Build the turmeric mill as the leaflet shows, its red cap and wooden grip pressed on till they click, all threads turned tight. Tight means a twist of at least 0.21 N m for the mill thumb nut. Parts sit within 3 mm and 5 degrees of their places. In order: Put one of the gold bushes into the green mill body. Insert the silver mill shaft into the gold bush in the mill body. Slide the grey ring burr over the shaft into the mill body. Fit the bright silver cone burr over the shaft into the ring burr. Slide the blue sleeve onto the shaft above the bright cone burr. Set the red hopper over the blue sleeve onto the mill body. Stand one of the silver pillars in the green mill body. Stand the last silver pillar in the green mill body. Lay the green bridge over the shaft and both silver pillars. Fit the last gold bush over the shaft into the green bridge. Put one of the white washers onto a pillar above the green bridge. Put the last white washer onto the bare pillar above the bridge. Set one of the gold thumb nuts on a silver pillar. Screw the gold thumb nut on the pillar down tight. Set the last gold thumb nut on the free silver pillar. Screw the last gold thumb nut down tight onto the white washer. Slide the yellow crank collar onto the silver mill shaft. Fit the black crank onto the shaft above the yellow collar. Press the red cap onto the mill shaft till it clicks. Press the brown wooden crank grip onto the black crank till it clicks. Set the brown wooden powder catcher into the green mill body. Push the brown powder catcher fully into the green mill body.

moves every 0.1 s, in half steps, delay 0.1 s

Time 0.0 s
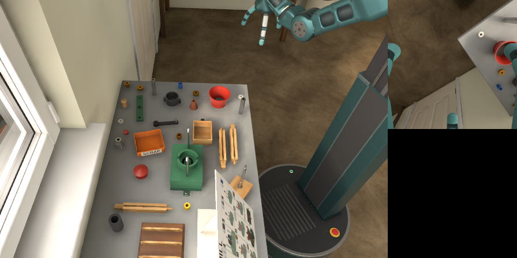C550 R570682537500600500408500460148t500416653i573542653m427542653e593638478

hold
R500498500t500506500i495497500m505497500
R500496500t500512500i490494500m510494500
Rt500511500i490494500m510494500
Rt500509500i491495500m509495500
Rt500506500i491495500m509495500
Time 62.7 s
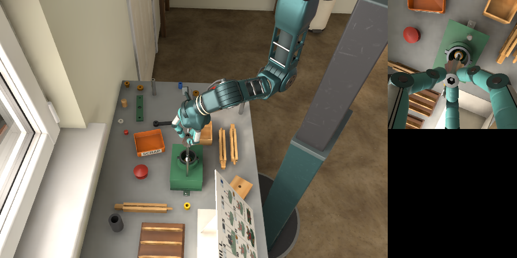C550 R498702409484599506597517485017t500482652i514508652m486508652e571663447

R500558500i484497493m516497493
R500542500i484497493m516497493
R500528500i485497493m516497493
R500518500i484497493m516497493
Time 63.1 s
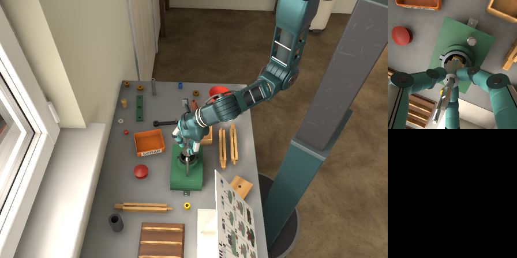C550 R498713409484599506597517484017t500482652i514508652m486508652e572663448

R500516500i484497493m516497493
R500518500i484497493m516497493
R500522500i484497493m516497493
R500526500i484497493m516497493
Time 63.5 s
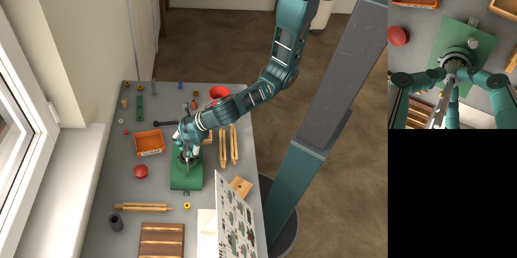C550 R498717409484599506597517485017t500482652i514508652m486508652e572663448

R500526500i484497493m516497493
R500516500i484497493m516497493
R500506500i484497493m516497493
Ri484497493m516497493
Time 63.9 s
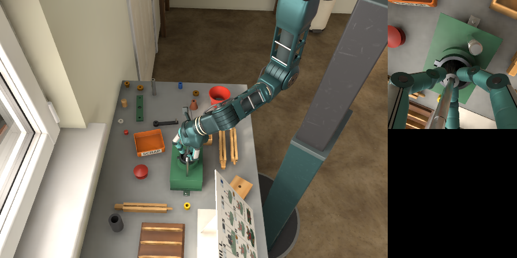C550 R498722409484599506597517484017t500482652i514508652m486508652e572663448

Ri484497493m516497493
R500500500t500508497i488497494m512497494
Rt500503499i495499498m505499498
R500502500t500499500i501500500m499500500
hold
Rt500498500i501501500m499501500
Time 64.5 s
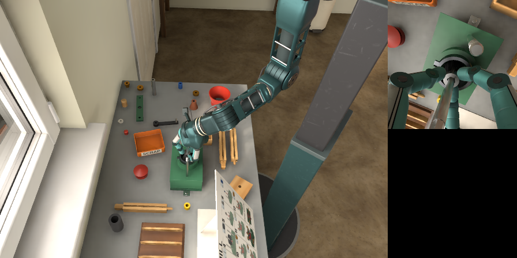C550 R498722409484599506597517485020t500480652i515509653m485509653e572663448

Rt500498500i502501500m498501500
R500500500t500495500i505503500m495503500
Ri506503500m494503500
hold
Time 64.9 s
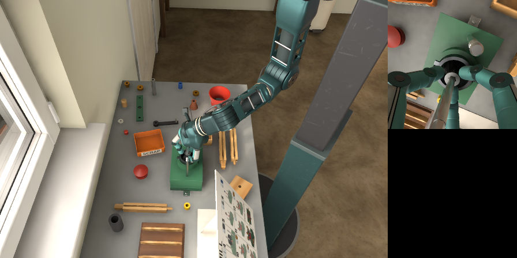C550 R498722409484599506597517485029t500476652i519511653m481511652e572663448

R500498500
R500478500t500498500i502501500m498501500
R500454500
R502426501
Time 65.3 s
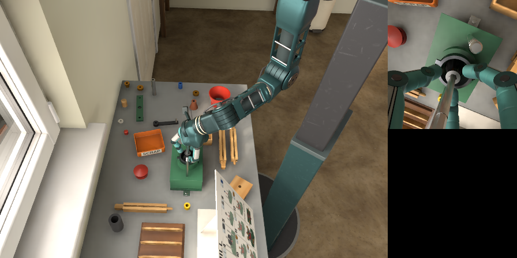C550 R498718409484599506597517484035t500474652i522513653m478513652e572663448

R502408501
R500394500
R498394504501502498500
R496420533499508497500
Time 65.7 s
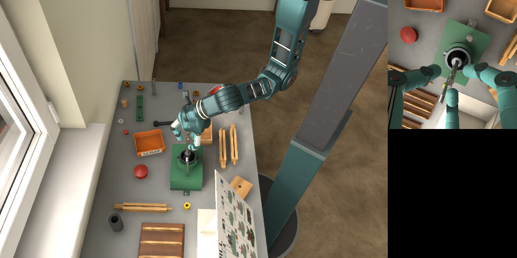C550 R498697409484599506597517484036t500474652i523513653m477513653e570663446

R492458569496516498500
R490498597495522497500
R491524606495524497500
R490538608497524497500
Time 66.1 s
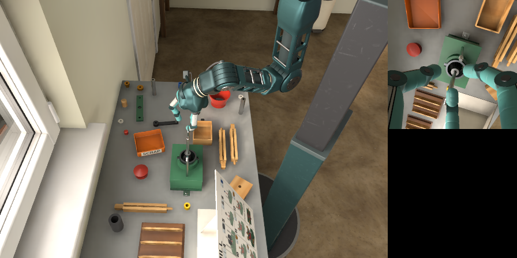C550 R497694426487599504595514471036t500474652i523513653m477513653e576663446

R489540605497524497500
R487540604497524497500
R487540604498524499500
R487540604498522499500
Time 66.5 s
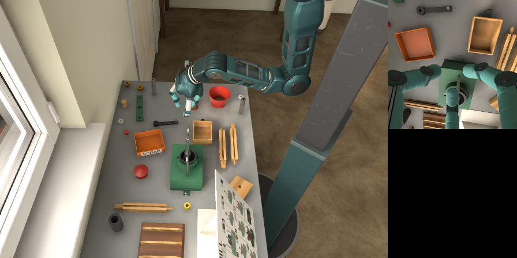C550 R494702448490599503589511455036t500474652i523513653m477513653e580662439

R488540607499522497500
R488540607497524497500
R488540607497524497500
R486540606499524497500
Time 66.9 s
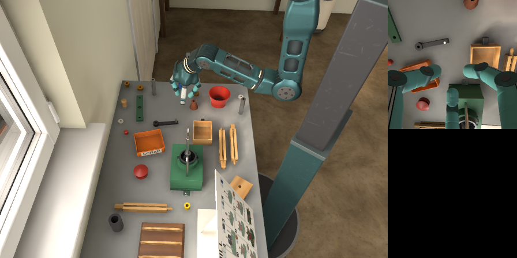C550 R492710470493600502580507441036t500474652i523513653m477513653e572664436

R487540604499524497500
R489540605499524497500
R488540607499524497500
R488540607500524496500
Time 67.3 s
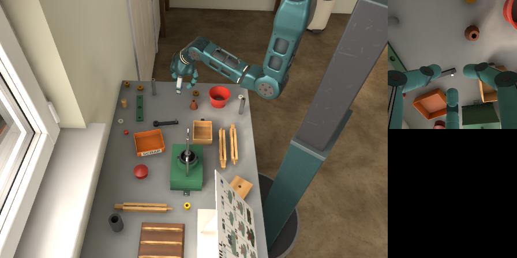C550 R490719491495600501569504428036t500474652i523513653m477513653e560664441

R487540604500524496500
R487538604500524496500
R488538602500524496500
R489542590499520497500
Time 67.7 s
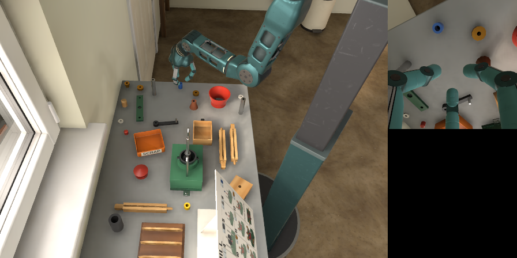C550 R488727513499600500556501417036t500474652i523513653m477513653e547661454

R492546574501516498500
R495544544501510498500
R497536521
R498524504
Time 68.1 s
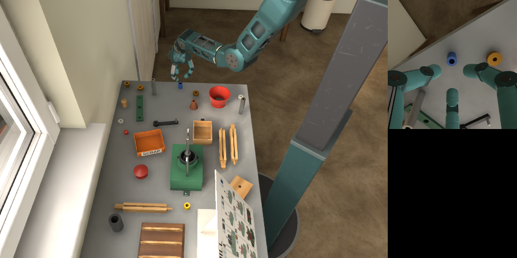C550 R487736523500600499549499413036t500473652i523513653m477513653e539657463

R499512502
hold
hold
hold
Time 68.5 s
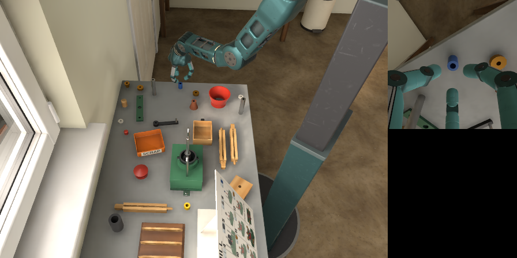C550 R486737524500600500549500413036t500473652i523513653m477513653e538657464

hold
R503518499500502500500
R504534500
R504540502
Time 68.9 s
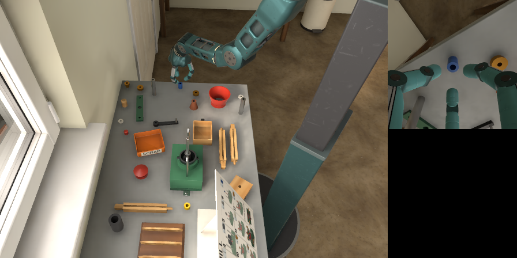C550 R487741524500600500548500412036t500473652i523513653m477513653e538656465

R501536503
R501532503
R502526501
R500514500
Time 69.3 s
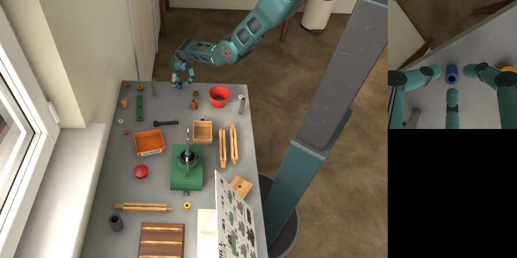C550 R487747524500600500548500412036t500473652i523513653m477513653e534654469

hold
hold
hold
Rt500504500i495497500m504497500
hold
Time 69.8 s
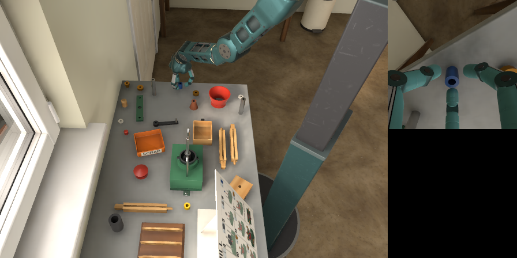C550 R487748524500600500548500412034t500474652i522513653m478513653e534653469

Rt500504500i495497500m504497500
Rt500504501i495497500m505497500
Rt500504500i495497500
Rt500505500i495497500m505497500
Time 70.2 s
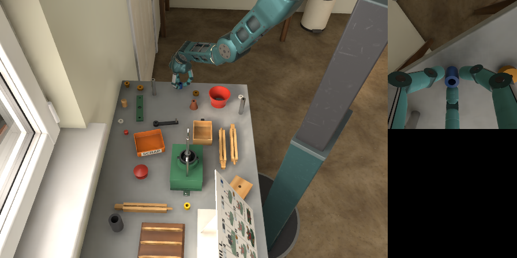C550 R487748524500600500548500412021t500480653i515509653m484509653e534653469

Rt500506500i495497500m505497500
Ri494497500m505497500
Rt500503498i494497497m505497497
Rt500507495i489494492m511494493
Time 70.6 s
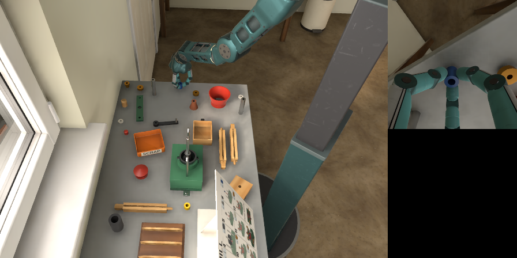C550 R487748524500600500548500412016t500483654i513508654m486508654e534653469

Rt500511494i485491490m515492491
Ri486492491m514492492
R500486500t500510495i487492492
R500462496
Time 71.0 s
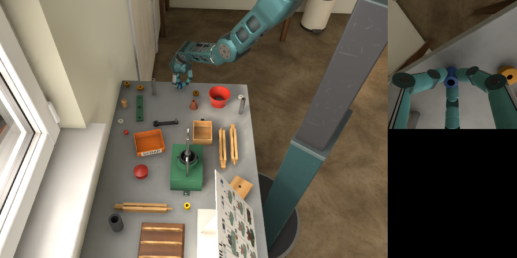C550 R487748524500600500548500412014t500483652i512507652m487508652e534653469

R502444477503496499500
R505436447501488498500
R508438420500480500500
R509442405500476500500
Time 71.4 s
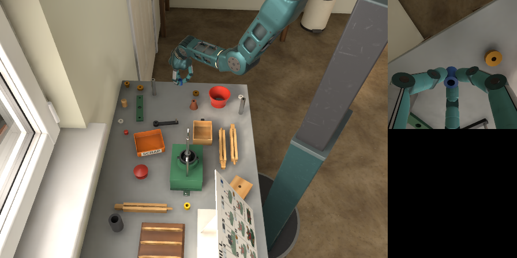C550 R488735515500600501554501416014t500483652i512507652m487508652e544660456

R508448396500476500500
R509448394498474499500
R509450394498474499500
R509450394498474499500
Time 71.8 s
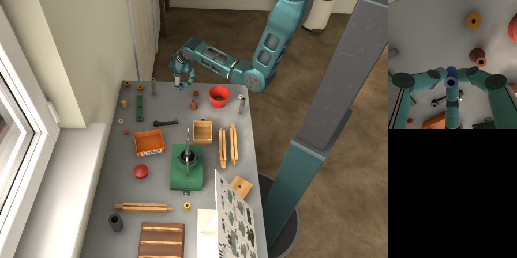C550 R490724494500600501568501427014t500483652i512507652m487508652e557664443

R509450394498474499500
R508448396498474499500
R508450396498474499500
R508450396498474499500
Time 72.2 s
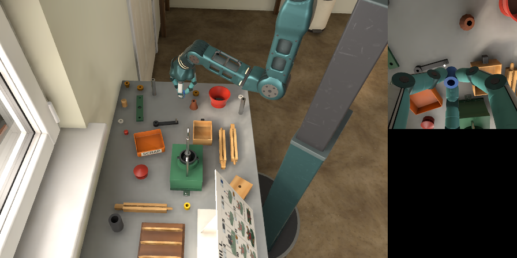C550 R492714475500600501579501439014t500483652i512507652m487508652e565664438

R507450393498476499500
R507450393498476499500
R509450394498474499500
R508448396498474499500
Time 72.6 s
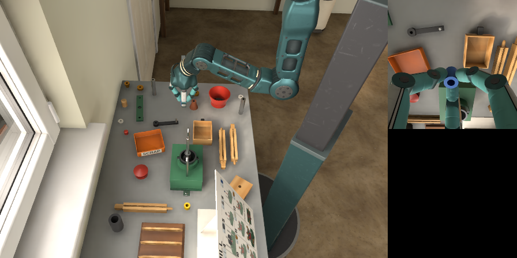C550 R494703451500600501590501456014t500483652i512507652m487508652e573663438

R507448395498474499500
R507450395498474499500
R507450393498474499500
R507450393498476499500
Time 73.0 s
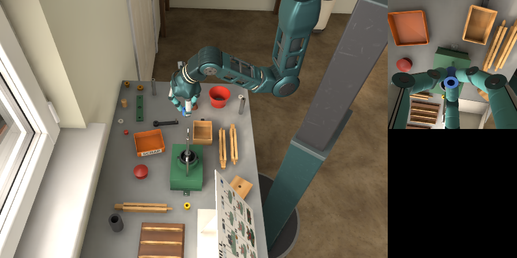C550 R496692430500600501596501473014t500483652i512507652m487508652e570664441

R508454398498476499500
R507462404498478499500
R503482427498482499500
R502506457498490499500
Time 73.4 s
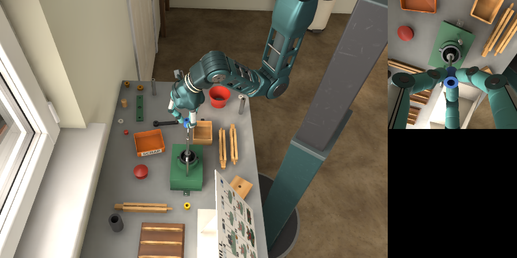C550 R497685411500600501599501488014t500483652i512507652m487508652e561664438

R502520481498496499500
R501516494
R501508498
Ri488492493m513491492
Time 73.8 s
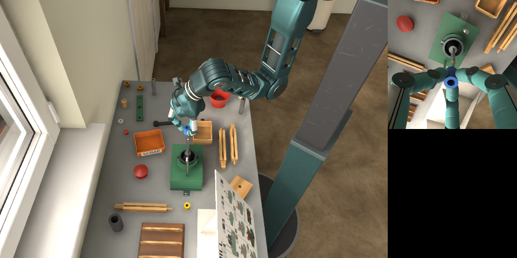C550 R498688409500600501599500490014t500483652i512507652m487508652e562664438

hold
R498500499
hold
R501506503
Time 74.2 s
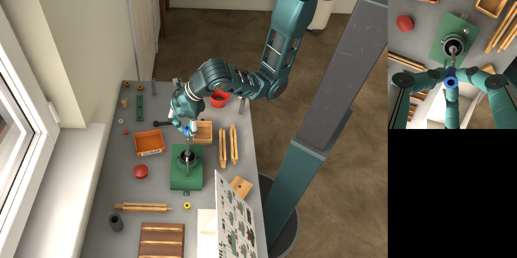C550 R497688408500600500599500490014t500483652i512507652m487508652e562664438

R502518505496500500500m513491492
R504524506m513491492
R503522503m513491492
R502520501i488492493m513491492
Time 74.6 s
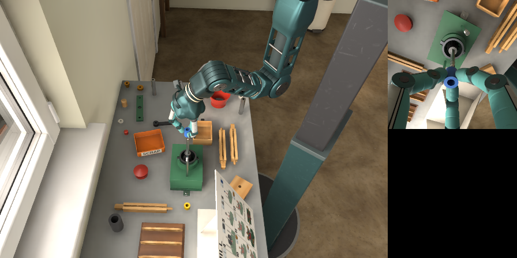C550 R498692409500600498599500490014t500483652i512507652m487508652e565664440

R502520501i488492493m513491492
R500522500i488492493m513491492
R500530500i488492493m513491492
R500544500i488492493m513491492
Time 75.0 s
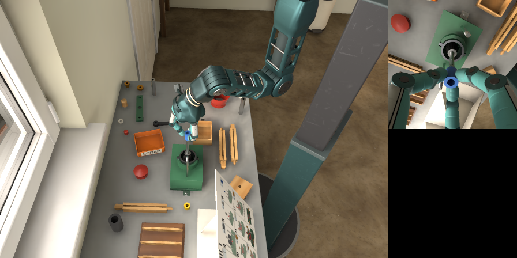C550 R498697409500600499599500490014t500483652i512507652m487508652e567664442

R500558500i488492493m513491492
R500566500i488492493m513491492
R500566500i488492493m513491492
R499558502i488492493m513491492
